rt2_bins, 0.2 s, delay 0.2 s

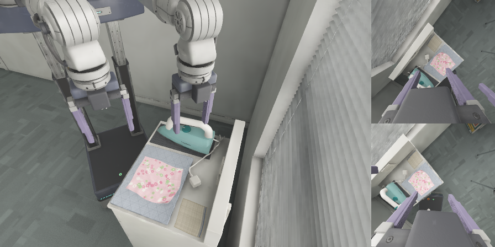R 732 -3 1197, 0 0 -100, -2 -100 0, 80. L 790 176 1197, -3 0 -100, 0 -100 0, 67. Camera 1097 3 1546, -63 32 -70, 44 90 1

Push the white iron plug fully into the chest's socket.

0 133 94 128 128 128 115 0 119 141 131 129 147 129 70
